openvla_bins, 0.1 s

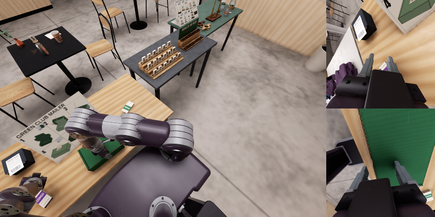R -371 284 864, 0 51 86, -68 -63 37, 77. L -717 396 741, -63 18 75, 77 29 57, 40. Base. Camera 1755, 0 -52 -86

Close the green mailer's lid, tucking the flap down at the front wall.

128 128 128 128 128 128 207 112 129 135 123 122 155 109 128 128 128
